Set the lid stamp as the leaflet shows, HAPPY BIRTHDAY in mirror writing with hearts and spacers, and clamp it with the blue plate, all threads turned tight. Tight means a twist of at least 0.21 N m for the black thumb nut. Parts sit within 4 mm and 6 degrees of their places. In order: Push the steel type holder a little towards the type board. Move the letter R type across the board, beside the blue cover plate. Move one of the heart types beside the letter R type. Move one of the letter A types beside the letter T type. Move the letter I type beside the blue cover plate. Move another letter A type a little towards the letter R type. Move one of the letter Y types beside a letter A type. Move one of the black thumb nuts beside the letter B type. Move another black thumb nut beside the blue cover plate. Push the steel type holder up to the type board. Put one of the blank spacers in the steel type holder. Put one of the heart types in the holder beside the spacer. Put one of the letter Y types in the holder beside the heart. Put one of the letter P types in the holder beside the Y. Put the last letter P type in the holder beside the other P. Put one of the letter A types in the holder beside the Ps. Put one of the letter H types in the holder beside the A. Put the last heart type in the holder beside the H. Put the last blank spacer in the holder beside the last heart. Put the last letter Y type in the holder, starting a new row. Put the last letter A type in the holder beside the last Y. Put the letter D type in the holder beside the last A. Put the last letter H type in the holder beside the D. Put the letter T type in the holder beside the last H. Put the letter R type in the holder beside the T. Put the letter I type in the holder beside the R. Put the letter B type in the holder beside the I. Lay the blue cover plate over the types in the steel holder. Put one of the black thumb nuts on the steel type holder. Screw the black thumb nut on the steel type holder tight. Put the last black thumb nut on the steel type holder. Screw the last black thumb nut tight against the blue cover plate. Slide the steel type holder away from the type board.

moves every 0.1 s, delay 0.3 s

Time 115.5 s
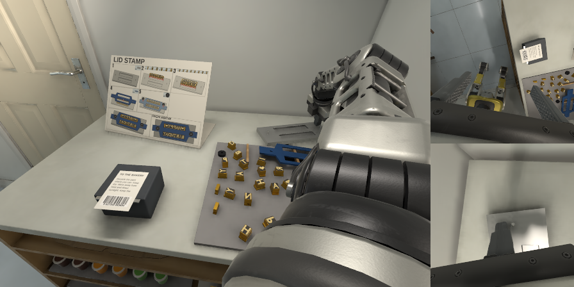C535 R601599420527590533527526407000e565527337 L428505288500600500558500581110e441475221 E445535

R501504491499501500500
R501504487498503500500
R501504483498504500500
R501505479497506500500
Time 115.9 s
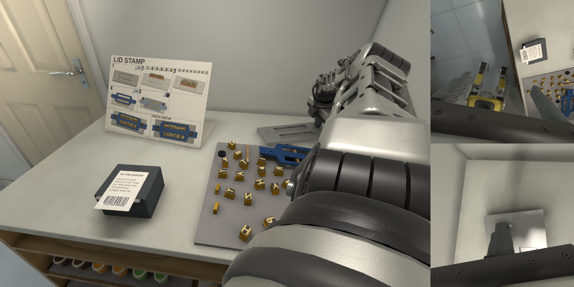C535 R602600419527590534527526408000e565526336 L428505288500600500558500581110e441475221 E445535

R501506477497507501500
R501507476496507501500
R500509475496507501500
R500510474496507500500
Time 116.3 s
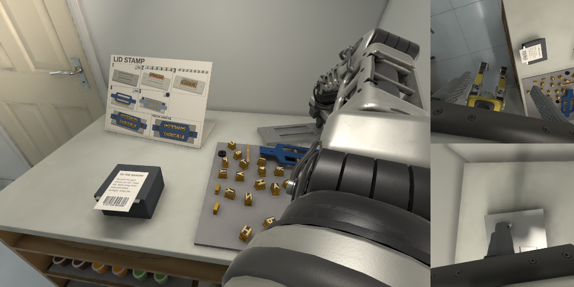C535 R602600416529589535523529407000e564520335 L428505288500600500558500581110e441475221 E445535

R499511472495507501500
R499511471494508501500
R498510471494508501500
R497509471494508501500
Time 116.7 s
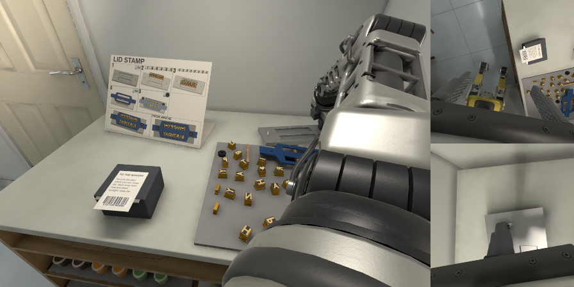C535 R602599413531589534517530406000e563515334 L428505288500600500558500581110e441475221 E445535

R496509471494508502500
R496509473495508502500
R497508474495508502500
R497507475494507502500
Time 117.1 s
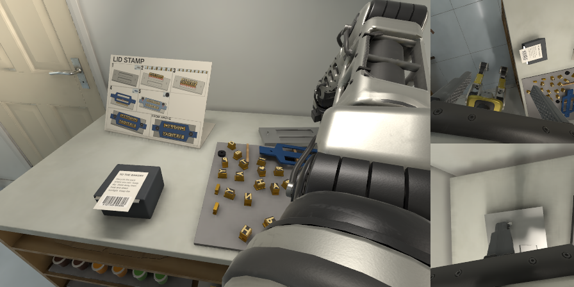C535 R602599407535588531509530405000e560510334 L428505288500600500558500581110e441475221 E445535

R497507476494506502500
R497506478495506502500
hold
hold
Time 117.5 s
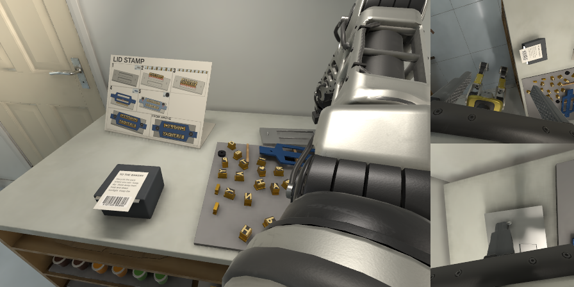C535 R601599402537589529502530405000e558506334 L428505288500600500558500581110e441475221 E445535

hold
hold
hold
R500503495
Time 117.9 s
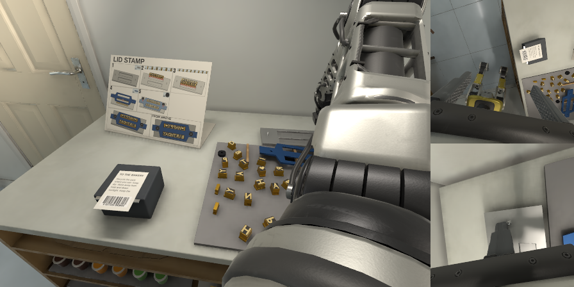C535 R601599400537589526498529404000e557505334 L428505288500600500558500581110e441475221 E445535

R500498499
R500488500
R499479501499501501533
R493482498
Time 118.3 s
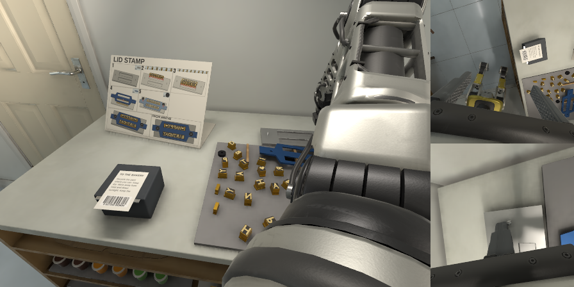C535 R601599399537589526498528404000e557505334 L428505288500600500558500581110e441475221 E445535

R486491492499501502500
R474496484498501503500
R462496477498502504500
R453497472498502505500
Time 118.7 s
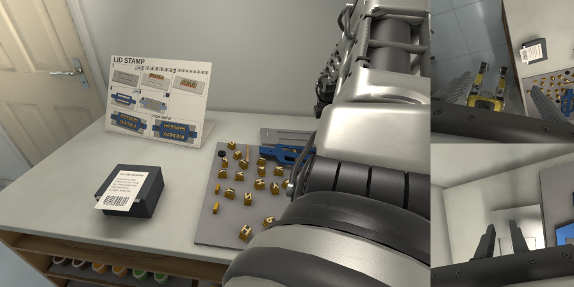C535 R600593399536590523496526404033e557502332 L428505288500600500558500581110e441475221 E445535

R449498470497503506500
R449500469497503507500
R448501469497503507500e475480490
R448501469497503506500e474482490
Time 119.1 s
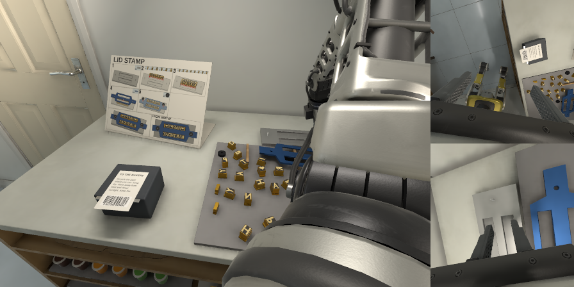C535 R585591390531593520492523403033e550492329 L428505288500600500558500581110e441475221 E445535

R448501469497503506500
R448501469497503506500e491486487
R449500469496502506500e506489486
R449500469496502506500e514493487
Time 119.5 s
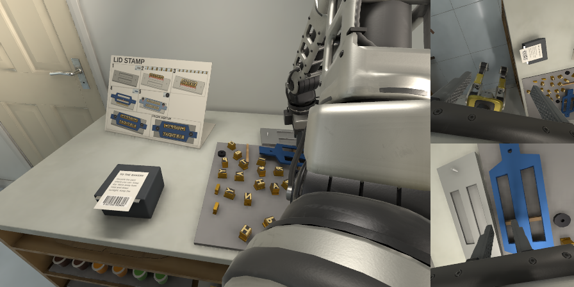C535 R562591377524596515486519403033e539483324 L428505288500600500558500581110e441475221 E445535

R448500470497503506500e513496490
R448500470497503506500e511498495
R449501469497503507500e512502499
R449502469496504507500e513507505
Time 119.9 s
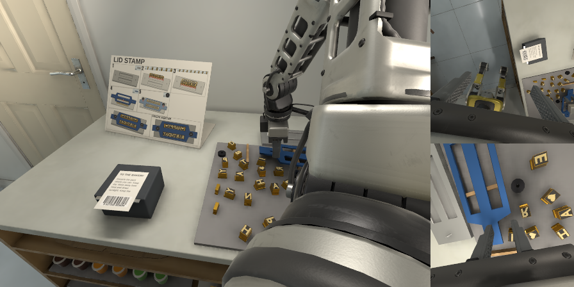C535 R540592363516598509481512403033e538478318 L428505288500600500558500581110e441475221 E445535

R449503469496504506500e513513511
R451505471497503505500e509517516
R457506474497503505500e505519519
R468505481497502504500e504517517
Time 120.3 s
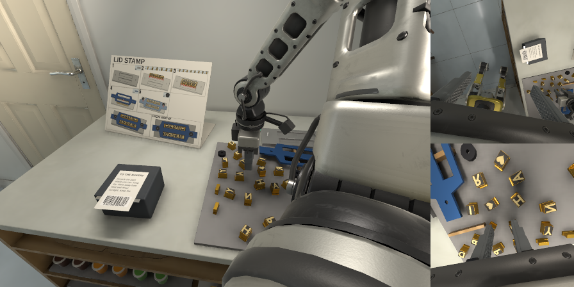C535 R518592350507600505476506403033e542478318 L428505288500600500558500581110e441475221 E445535

R480504488498501503500e504514513
R491503494e504509507
hold
R500500500
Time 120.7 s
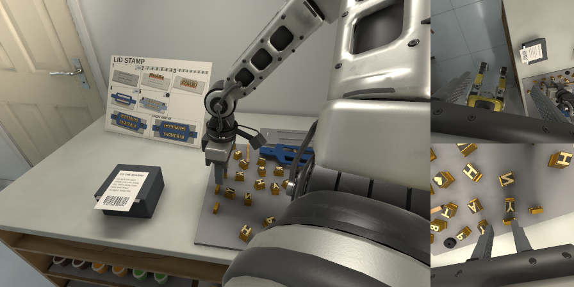C535 R499594339501600500472501404033e545485325 L428505288500600500558500581110e441475221 E445535

hold
hold
R501501499e503502501
R502503499e505505503
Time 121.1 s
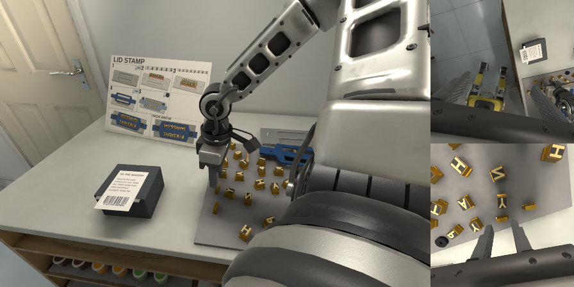C535 R497594338500600500472500404033e546487327 L428505288500600500558500581110e441475221 E445535

R503507499500499500500e505508505
R502511499e502509507
R501513499e498508508
R500513499
R500509500
